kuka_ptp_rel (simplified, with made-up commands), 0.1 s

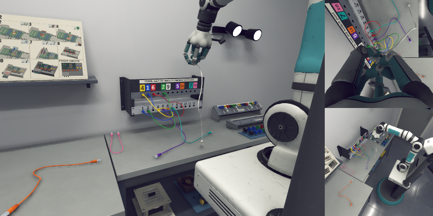R joints 4 -7 103 0 62 -109, 557 -36 1296, 39 -3 -92, -23 96 -13, 6, tips 0 -8 142, -14 5 115, 6 8 138, -8 13 141, 20 8 90. Torso joints 703. Base. Camera -144 447 1308, 87 -40 -27, -41 -91 2

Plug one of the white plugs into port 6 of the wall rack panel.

PTP_REL {A1 -0.31, A2 1.63, A3 -1.41, A4 -0.01, A5 -0.10, A6 0.34}
GRIP(0.0)
